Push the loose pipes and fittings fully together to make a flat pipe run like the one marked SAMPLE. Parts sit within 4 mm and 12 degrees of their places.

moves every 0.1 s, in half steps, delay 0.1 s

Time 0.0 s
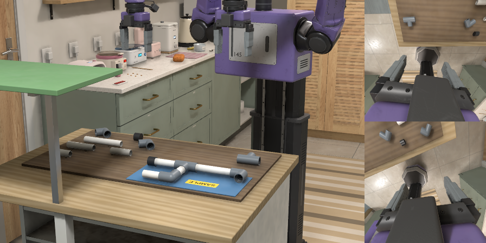C516 R458576759500600500419500558094e526498803 L537570693500600500419500558094e618507716

hold
B500500496
B500500486
B500500471
R497500503 B500500455
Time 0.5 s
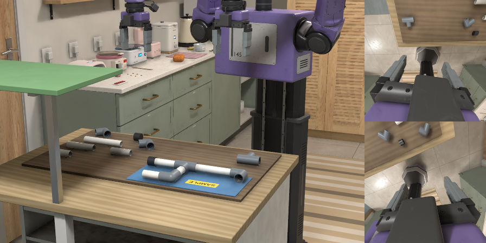C516 R457576763500600500421500561094e526498805 L534570695500600500421500561094e614507714

L495500503 B500500443
B500500433
R499500504 L497500503 B500500426
B500500422
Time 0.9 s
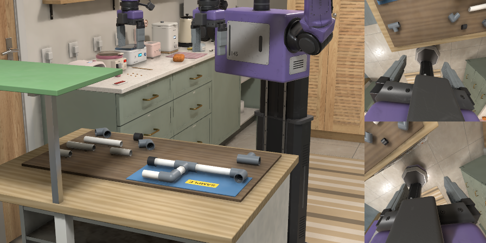C516 R450576787500600500433500574094e526498815 L513571706500600500433500574094e597507710

L499498502 B500500421
B500500424
B500500429
B500500437
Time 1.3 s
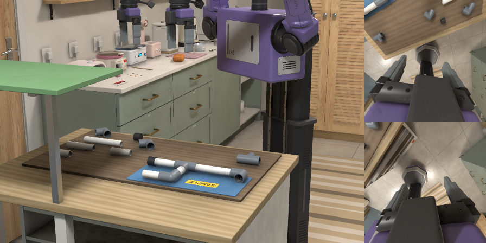C516 R448576816500600500451500587094e528498827 L492570723500600500451500587094e575507709

L502500499 B500500448
B500500461
R501500496 L503500497 B500500476
B501500489
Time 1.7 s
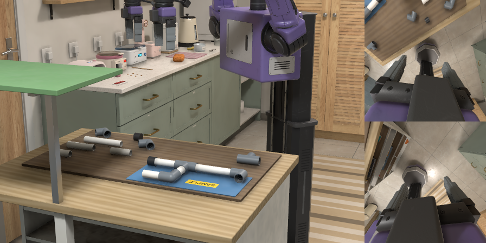C516 R450576832500600500462500592094e531498834 L483570735500600500462500592094e563507711

R500500494 L503500495 B509500498
B523500501
B538500501
B551500501
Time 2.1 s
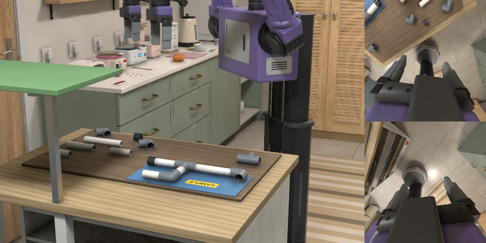C516 R445576829499600500462500593094e524498831 L477570732499600500462500593094e555507707

B559500501
B563500501
B561500501
B555500500
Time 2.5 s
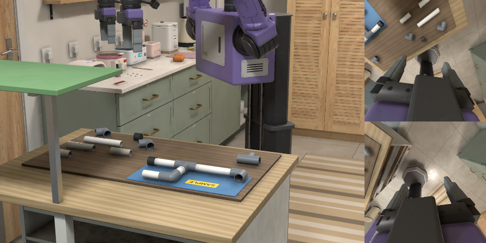C516 R419577819500600500462500592094e501498821 L452571721500600500462500592094e533507698

B545500500
B533500500
B517500501
B505500504
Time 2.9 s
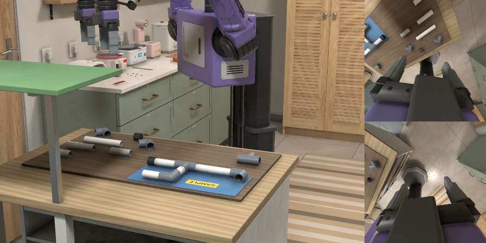C516 R405577813500600500462500592094e487498815 L438571716501600500462500592094e520507692

R511494505 B499500514
B499500527
R502498499 B499500541
R496502493 L496504493 B500500553
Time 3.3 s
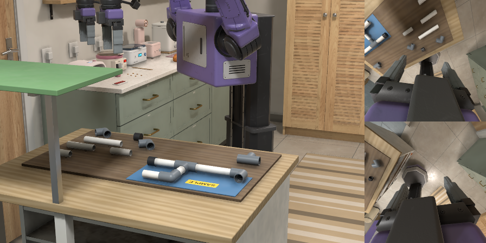C516 R406576806500600500456500590094e486498812 L445570711500600500456500590094e526507692

R496502493 B501500563
L503500497 B501500571
R504498499 B500500576
R504498499 B499500580
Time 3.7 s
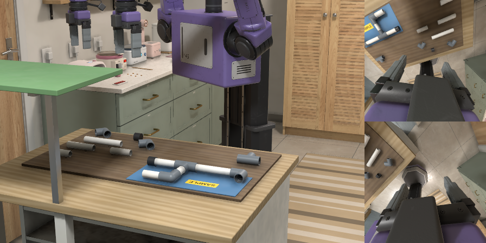C516 R405576779500600500439500579094e483498802 L462571693500600500439500579094e546507691

B500500581
L500500500 B500500581
B500500577
B500500572
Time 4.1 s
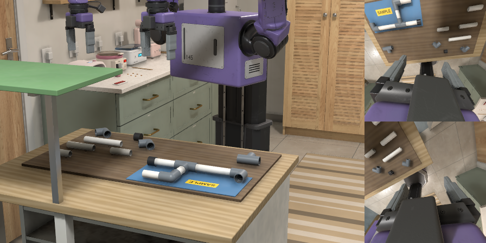C516 R412576749500600500423500564094e482498789 L487571678500600500423500564094e569507696

B500500563
B500500554
R499500504 B500500542
B500500530
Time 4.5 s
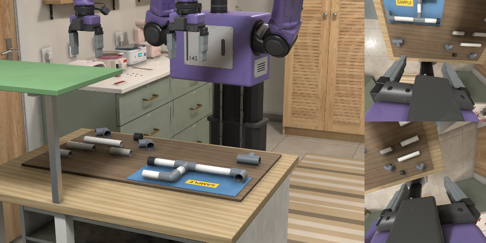C516 R421576730500600500414500551094e483498780 L506570672500600500414500551094e583507702

L496500501 B500500516
R495500503 L493500502
L495500503
hold
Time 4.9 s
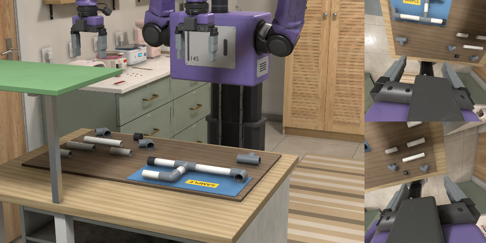C516 R422576727500600500412500548094e483498779 L508570671500600500412500548094e586507703

hold
R502500501
hold
hold
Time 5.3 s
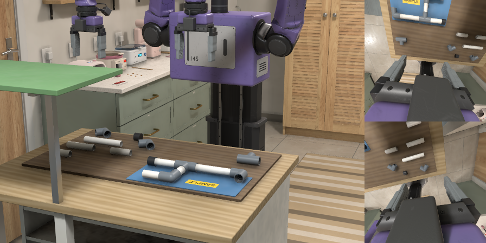C516 R422576727500600500412500548094e483498779 L508571671500600500412500548094e585507703

hold
hold
R502506501502498499500
R511522499505490495500
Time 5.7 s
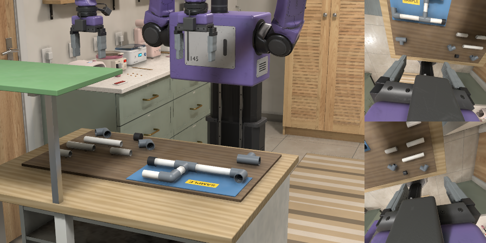C516 R422576727500600500412500548094e483498779 L508570671500600500412500548094e585507703

R523544498511480489500e465500491
R538570496518468480500e443502487
R552590497522456473500e422506483
R569604498522444464500e405514477
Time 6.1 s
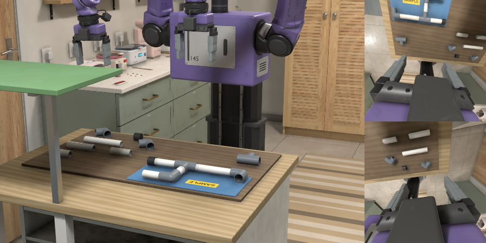C516 R428587727509599510406505533094e475499776 L508570671500600500412500548094e585507703

R587610500519434458500e390524477
R601608502515426452500e374536475
R609602502507422448500e363552478
R612588499498418444500e355568484
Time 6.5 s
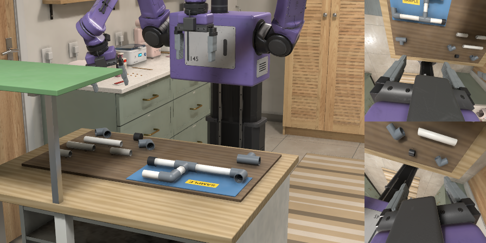C516 R444606727527592529405531492094e454504772 L508570671500600500412500548094e586507703

R609570494485420440500e353584494
R601548485473424439500e355598507
R583530474460432442500e362610521
R559512464450444447500e372620537
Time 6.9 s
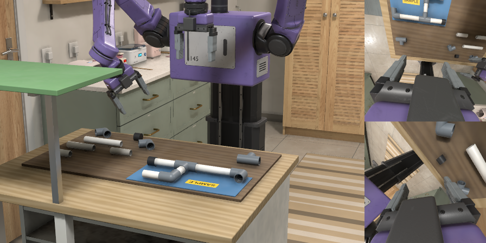C516 R462617724543583535436556447094e429520772 L508571671500600500412500548094e586507703

R527500453442456454500e385624552
R495492449437468463500e399624568
R462488449437480473500e417616579
R434488454440492484500e436606586
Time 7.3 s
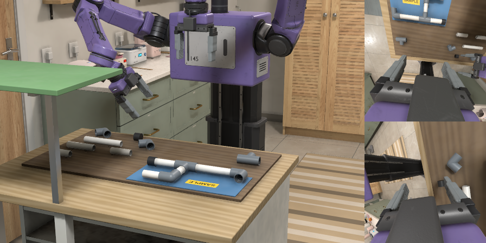C516 R464616716557580517465543416094e411542782 L508570671500600500412500548094e586507703

R411488462444500493500e453590593
R398492473450506501500e466580588
R393494482459508506500e478564583
R396496493466510510500e487546571
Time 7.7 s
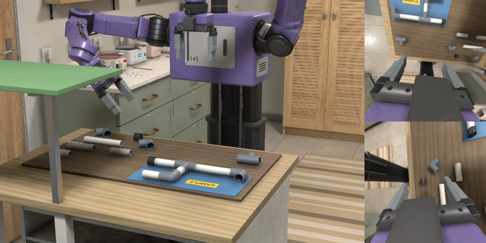C516 R447614710559580491465515408094e404557798 L508570671500600500412500548094e586507703

R409498501474510512500e494534562
R431498504483510510500e497522551
R455500505490506508500e499514527
R479500503e500506516
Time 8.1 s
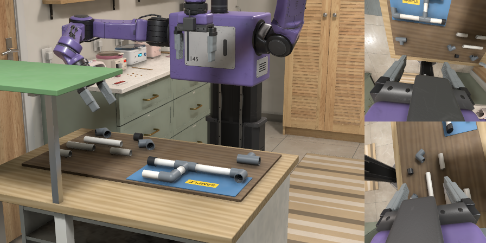C516 R433614711553582477459501409094e403561807 L508570671500600500412500548094e585507703

R492500500
hold
hold
hold
